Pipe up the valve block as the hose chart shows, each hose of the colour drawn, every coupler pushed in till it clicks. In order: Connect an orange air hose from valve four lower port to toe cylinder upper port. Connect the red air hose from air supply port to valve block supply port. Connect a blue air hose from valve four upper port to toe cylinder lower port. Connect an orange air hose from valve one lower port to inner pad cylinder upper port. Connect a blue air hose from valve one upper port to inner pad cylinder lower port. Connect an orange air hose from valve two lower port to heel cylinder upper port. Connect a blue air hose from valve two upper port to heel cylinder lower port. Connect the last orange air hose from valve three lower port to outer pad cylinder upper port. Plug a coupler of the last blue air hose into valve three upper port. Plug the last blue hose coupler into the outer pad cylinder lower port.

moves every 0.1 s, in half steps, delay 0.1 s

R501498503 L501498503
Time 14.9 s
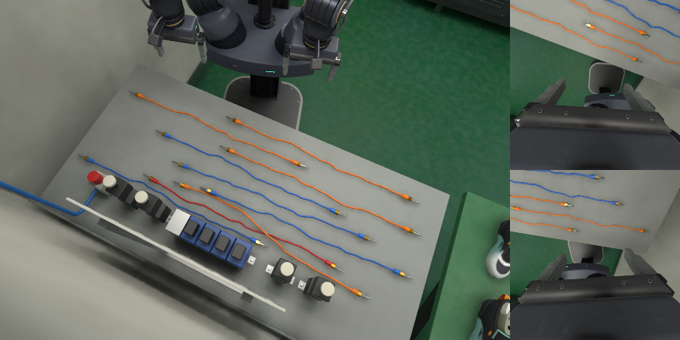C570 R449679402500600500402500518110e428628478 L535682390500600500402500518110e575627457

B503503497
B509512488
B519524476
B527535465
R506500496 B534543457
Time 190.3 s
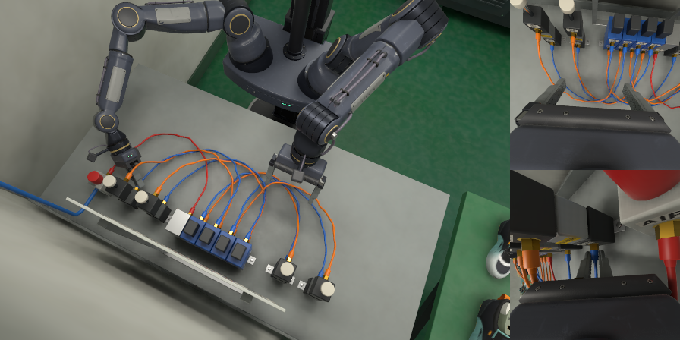C570 R404756333534564431434568531013e402691444 L522700313483592465410500543110e586632388

R496494499
R500494506
R501492509
hold
hold
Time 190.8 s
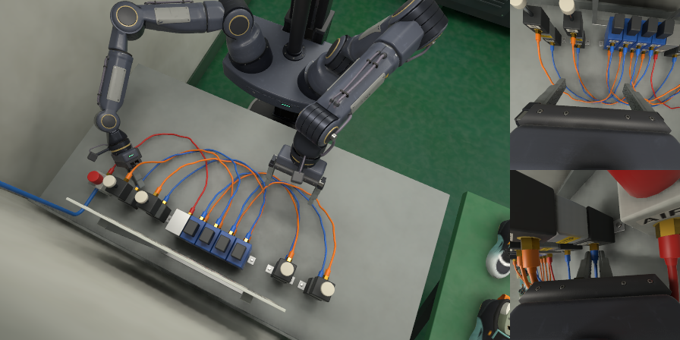C570 R404756332533564430434568531013e402689445 L522700312483592465409500542110e587632388

R496492499
R493492491
R489492483
R485494477
hold
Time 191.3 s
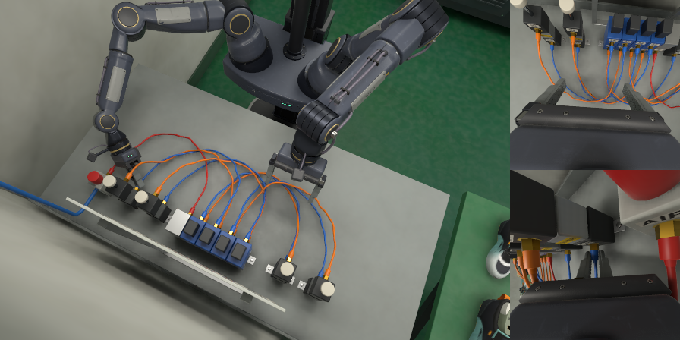C570 R404755333534564432434568531013e403691443 L522700313483592464410500543110e586632388

R484494479
hold
R486494482
R491494490
R496494500
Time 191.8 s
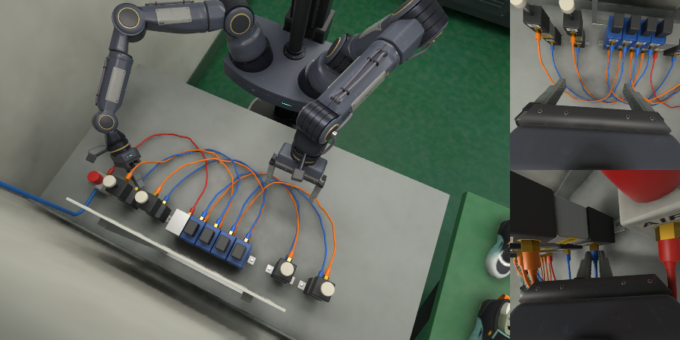C570 R404756332534564432434568531013e403691443 L522700313483592465410500543110e586632388

R497494503
hold
hold
R497492501497502501513
hold
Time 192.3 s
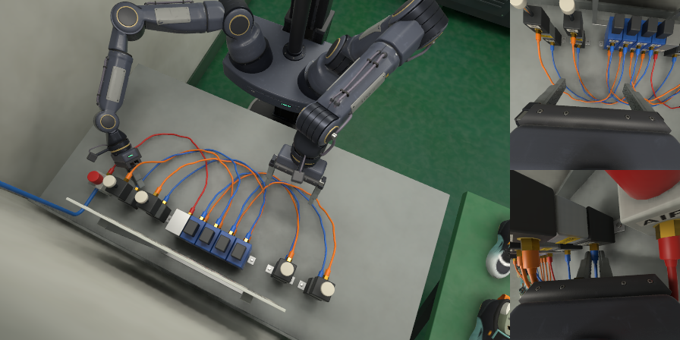C570 R404756332533564431434568531013e402690444 L522700312483592465409500543110e586632388

hold
hold
hold
hold
hold
hold
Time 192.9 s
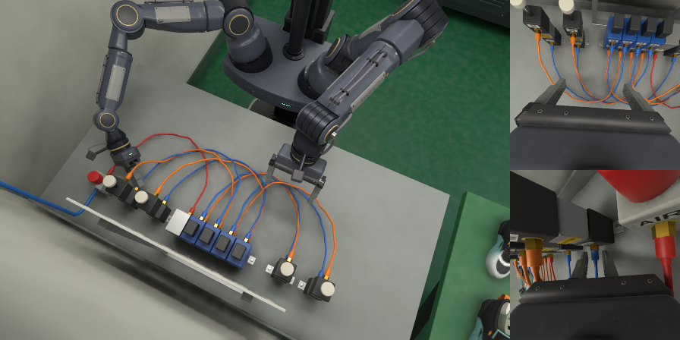C570 R403755333532563430434568531026e402689445 L522700313483592465410500543110e586632388

hold
R502498501
R499496502
R490480515
R480460531
R479442543501500503500
R490430550504500506500
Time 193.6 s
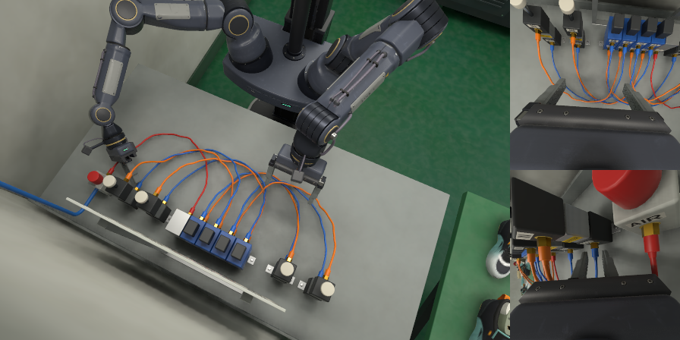C570 R401750337532563430434568531026e402687448 L522700313483592465410500543110e586632388

R502422556507500511500e516426549
R513416561508498514540
R525416559510498514540
R536414552513496518540
R550420538517496523540
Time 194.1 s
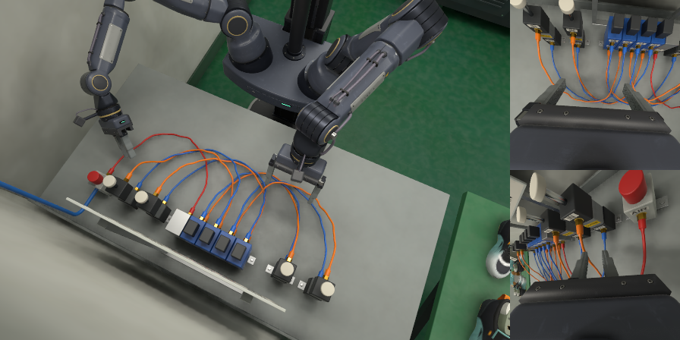C570 R404727352524572435425557535036e410662462 L522700313483592465410500543110e586632388

R560426523519496529540
R566436508519498529540
R568444500519498529540
R570448496521498529532
R568450496521498529500
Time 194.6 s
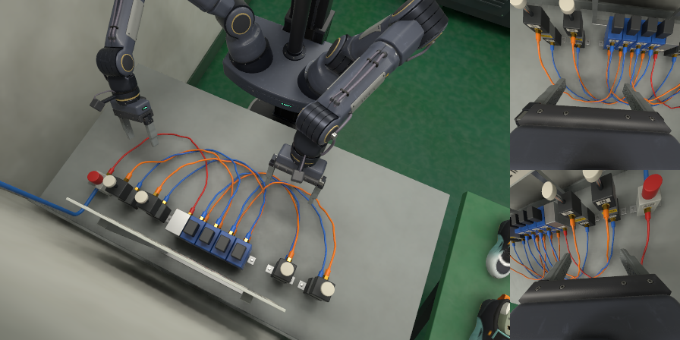C570 R419713355507585448414532540100e426644461 L522700313483592465410500543110e586632388

R568450496521498529500
R566450495521498529500
R555458497516500525500
R541470498512500519500
R522484500
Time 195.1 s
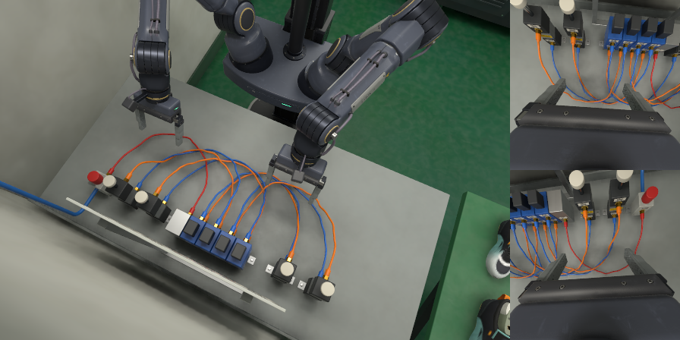C570 R434701353485592463410503543110e438636453 L522700313483592465410500543110e586632388

hold
R501498503500500500500
hold
hold
hold
hold
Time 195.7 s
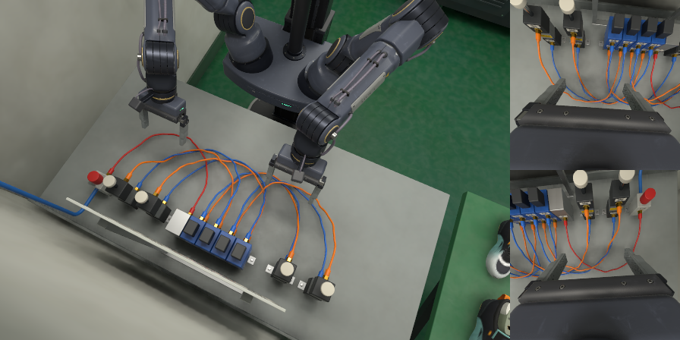C570 R436700353483592464410500543110e439635452 L522700313483592465410500543110e586632388

hold
hold
hold
hold
hold
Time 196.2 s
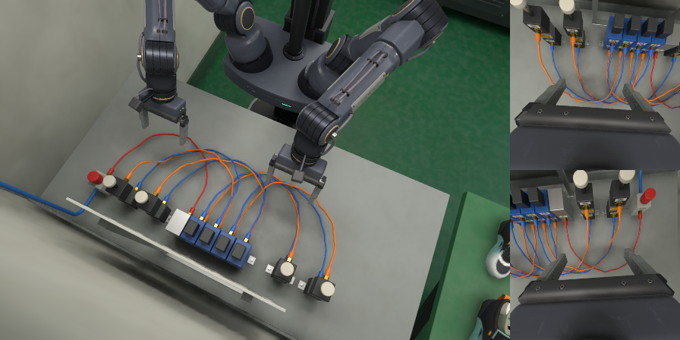C570 R436700353483592464410500543110e439636452 L522700313483592465410500543110e586632388

done
